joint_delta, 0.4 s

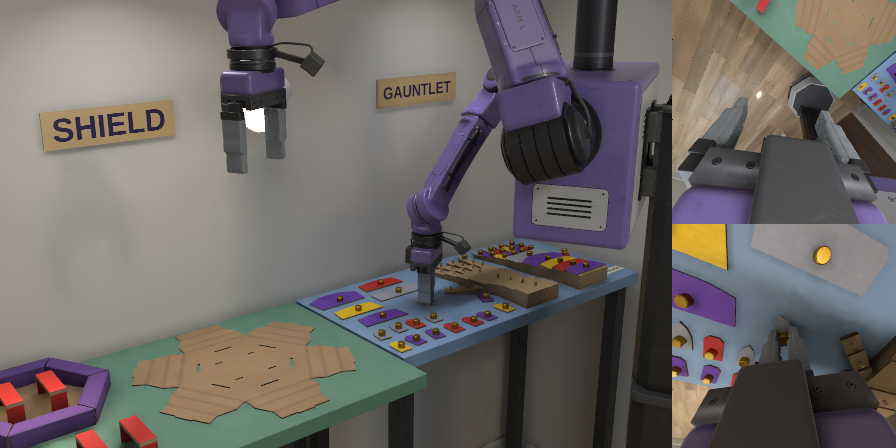R joints 97 45 35 105 -88 -47 71, 415 -264 24, 0 0 -100, 6 -100 0, 14. L joints 162 -15 -35 102 49 -87 -14, 445 383 467, 0 0 -100, 0 -100 0, 94. Torso joints 831. Base. Camera -135 1314 687, 42 -86 -28, -90 -44 -2

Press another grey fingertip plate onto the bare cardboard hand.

R618635452530577440440495 L501500500498500497502500 T499
